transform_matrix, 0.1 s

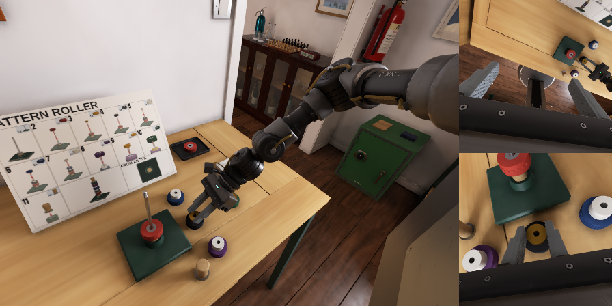R 489 -186 38, 25 70 -67, 94 -34 0, 31. L 571 158 513, 0 0 -100, 0 -100 0, 110. Camera 205 89 582, 45 -64 -62, -76 -64 11
right matrix: 0.230 0.940 0.254 0.489 0.626 -0.342 0.701 -0.186 0.745 -0.002 -0.667 0.038; gripper: 0.031
left matrix: 1.000 0.001 -0.001 0.571 0.001 -1.000 0.000 0.158 -0.001 0.000 -1.000 0.513; gripper: 0.110

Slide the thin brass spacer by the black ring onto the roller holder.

right matrix: 0.230 0.939 0.255 0.490 0.627 -0.344 0.700 -0.185 0.745 -0.001 -0.667 0.064; gripper: 0.000
